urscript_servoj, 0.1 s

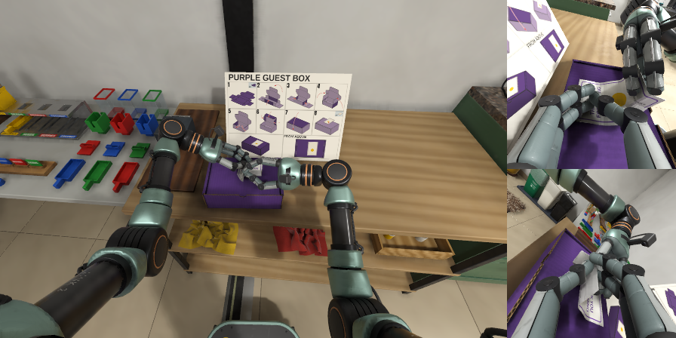R joints 12 -6 98 69 -84 -31, 522 4 929, 20 96 -18, 62 2 78, 0, tips 0 -5 145, 12 5 147, -12 3 146. L joints 36 1 68 66 -99 18, 583 17 901, -6 -89 -45, -99 0 13, 0, tips 0 5 144, 12 -4 146, -12 -2 145. Torso joints 651. Base. Head 1 50. Camera 130 -24 1411, 64 2 -77, 2 -100 -2
servoj([0.2109, -0.1113, 1.7045, 1.2003, -1.4629, -0.5478]) # right
rq_move(255) # right
set_thumb([0.000, -0.005, 0.145]) # right
set_index([0.012, 0.005, 0.147]) # right
set_middle([-0.012, 0.003, 0.146]) # right
servoj([0.6225, 0.0108, 1.1822, 1.1499, -1.7332, 0.3228]) # left
rq_move(255) # left
set_thumb([0.000, 0.005, 0.144]) # left
set_index([0.012, -0.004, 0.146]) # left
set_middle([-0.012, -0.002, 0.145]) # left
set_torso([0.651])
set_base([0.000, 0.000, 0.0000])
set_head([0.0172, 0.8714])

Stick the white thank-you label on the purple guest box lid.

servoj([0.2140, -0.1127, 1.7022, 1.1982, -1.4639, -0.5463]) # right
set_thumb([0.000, -0.004, 0.144]) # right
set_index([0.012, 0.004, 0.146]) # right
set_middle([-0.012, 0.001, 0.145]) # right
servoj([0.6187, 0.0104, 1.1653, 1.1406, -1.7305, 0.3124]) # left
rq_move(254) # left
set_middle([-0.012, -0.002, 0.146]) # left
set_base([0.000, 0.000, 0.0001])
